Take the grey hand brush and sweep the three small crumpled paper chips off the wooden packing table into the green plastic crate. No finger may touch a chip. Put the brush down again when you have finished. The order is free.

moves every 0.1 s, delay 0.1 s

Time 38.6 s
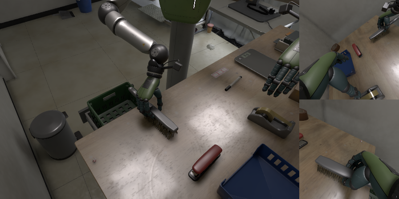C548 R505650370525593474429500430033t515521625i521569626m504568626r488568622l472566609e454597465 L598603363500600500572500570096t515512623i521395625m504393626r487394622l472395602e666573445

Rt503538485i499480493m500491496r500495498
Rt504542482i499478492m500490496r500493498
Ri499475492m501488496l500498500
Rt503540483i500475491r501494498
Rt502540483i500474491r501493498
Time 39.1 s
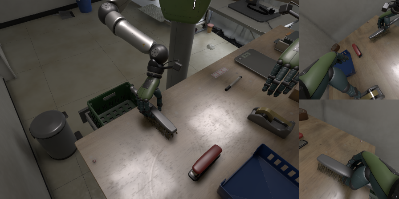C548 R505650370525593475429500430030t517524624i520569626m504568625r487566622l472565609e454597465 L598603363500600500572500570096t515512623i521395625m504393626r487394622l472395602e666573445

R499497500l501498500e499495499
R494487498499500501500e496490499
R487478494497500503500e494487500
R474482489494501506500e492490502
R464493485492501509500e491495504
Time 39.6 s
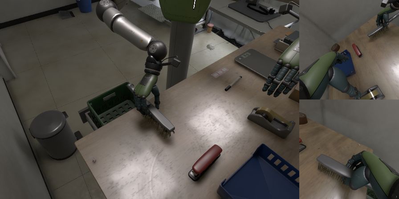C548 R501644368522593471429495430030t518524624i522569626m505568625r487566622l473564609e453593465 L598603363500600500572500570096t515512623i521395625m504393626r487394622l472395602e666573445

R460498483492501510500
R460499483492502510500t500541482
R459500483491502510500
R459500482491501510500
R459500482491501510500e498501501
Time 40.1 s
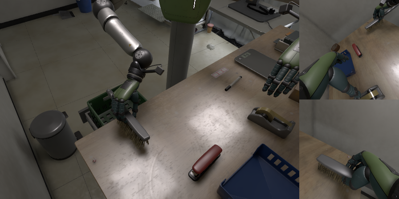C548 R479643357504590457430471434030t517524624i522569626m505568625r487566622l473564609e449593467 L598603363500600500572500570096t515512623i521395625m504393626r487394622l472395602e666573445

R460501483491501510500e500501500
R459501482491502511500e503504499
R460501482492502511500
R460502482492501510500
R461502482491501510500
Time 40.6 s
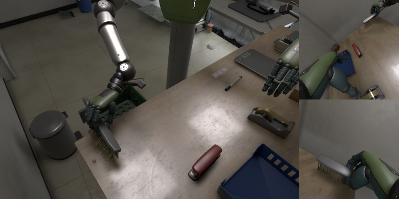C548 R456644347486581443437448442030t517523624i522569626m505567625r487566622l473564609e450595467 L598603363500600500572500570096t515512623i521395625m504393626r487394622l472395602e666573445

R467502485492501509500
R475501488494501507500
R487500494t499541482i498475491m500489496r501493498
hold
hold
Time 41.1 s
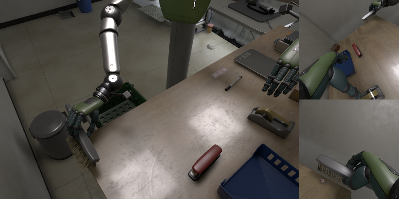C548 R442645340476573436443436449030t516523624i521568626m504567625r488566622l473564609e456599465 L598603363500600500572500570096t515512623i521395625m504393626r487394622l472395602e666573445

R500500500
hold
hold
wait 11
Rt499541482l501498499
hold
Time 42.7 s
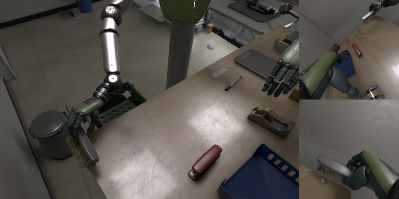C548 R442645340476573436443436449030t516523624i520568626m504567625r488566622l472564609e457600465 L598603363500600500572500570096t515512623i521395625m504393626r487394622l472395602e666573445

hold
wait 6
R500501501
R501510502i500476492l500499500
R504519504501498499500
R512514512504493495500e480497510
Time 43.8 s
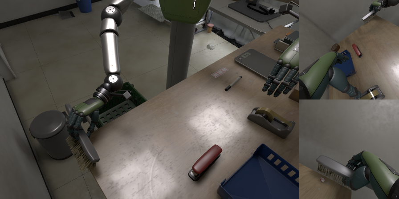C548 R442647340476573436443436449030t515523624i521568626m504567625r488566622l472564609e457601465 L598603363500600500572500570096t515512623i521395625m504393626r487394622l472395602e666573445

R518502521506490493500e459486518
R520496527508488492500e456483522
R521497528508487492500e463483521
R519496528508487492500
R518497529509488492500
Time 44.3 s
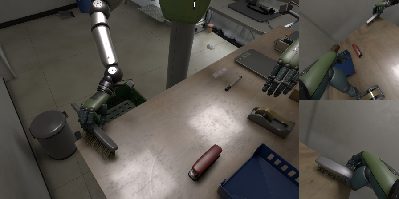C548 R452650351496581442447449432030t515523624i522567626m504567625r488566622l472565609e441596473 L598603363500600500572500570096t515512623i521395625m504393626r487394622l472395602e666573445

R517497529510488493500
R516497529510487493500
R514497529510487493500e482474514
R512498530510487494500e486470511
R511497530510487495500
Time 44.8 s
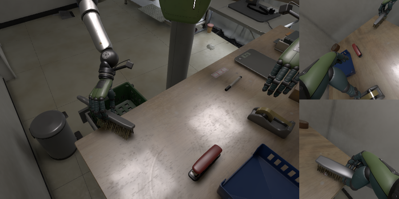C548 R462649368519589459460468414030t515523624i522567626m504567625r488566622l472565609e428585482 L598603363500600500572500570096t515512623i521395625m504393626r487394622l472395602e666573445

R511498531511487495500
R510498531511487496500
R508498531511488496500e498466505
R506498531511489497500e497474508
R506496531510490497500e493486512
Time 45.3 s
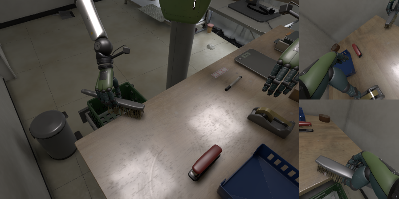C548 R468650385533593483480489403030t515523624i522567626m504567625r488566622l472565609e424569487 L598603363500600500572500570096t515512623i521395625m504393626r487394622l472395602e666573445

R506487525507494498500e490493516
R504480517t501542483i498477492m500490497r501492497
R502484508
hold
hold
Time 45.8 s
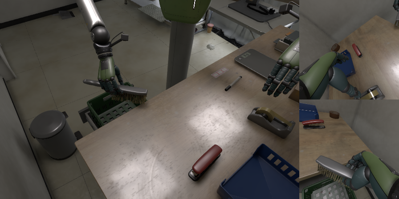C548 R470644397535593496489499401030t515523624i521568626m504567625r488566622l472565609e420563493 L598603363500600500572500570096t515512623i521395625m504393626r487394622l472395602e666573445

hold
Rt502542482r500493498l501498500
hold
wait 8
Rl500498499
hold
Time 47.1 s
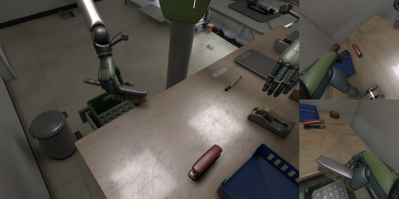C548 R470644397536593496489500401030t515523624i520568626m504567625r487566622l472564609e420563493 L598603363500600500572500570096t515512623i521395625m504393626r487394622l472395602e666573445

hold
hold
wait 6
R503499500
R516499496501504500500e504507493
R532500491501508500500e509512485
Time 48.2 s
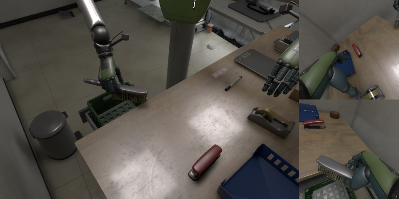C548 R471644397536593496489500401030t515523624i520568626m504567625r487566622l472564609e420563493 L598603363500600500572500570096t515512623i521395625m504393626r487394622l472395602e666573445

R544500488500512500500e515512476
R548499486500514500500e521511471
R550499485500514500500e527511468
R550500486500514500500e532509466
R550499486499514500500l499499500e536508466
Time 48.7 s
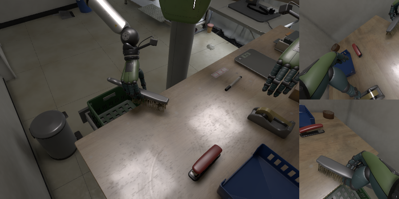C548 R496644390534593488466500406030t515523624i520568626m504567625r487566622l472564609e430569480 L598603363500600500572500570096t515512623i521395625m504393626r487394622l472395602e666573445

R550499485499514500500e541507466
R551500484500514500500e547507467
R551500485500514500500e550507470
R551499485500514500500l500498500e554507473
R552499485500513500500
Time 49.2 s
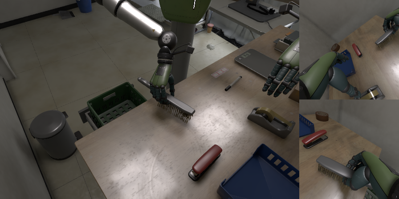C548 R523644382529593479442500419030t515523624i520568626m504567625r487566622l471564609e453573462 L598603363500600500572500570096t515512623i521395625m504393626r487394622l472395602e666573445

R552499485499513500500e558522482
R549500485499513500500e557533488
R538507489500510500500e548534494
R524514493500507500500e534528499
R510514497e517520502
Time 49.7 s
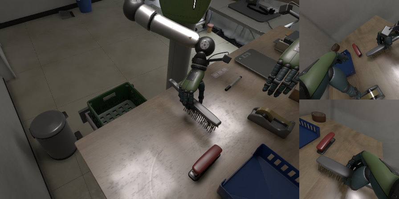C548 R548646375524593474425501433030t515523624i520568626m504567625r487566622l471564609e484586454 L598603363500600500572500570096t515512623i521395625m504393626r487394622l472395602e666573445

R503510499e505514502
R500505500
hold
hold
hold
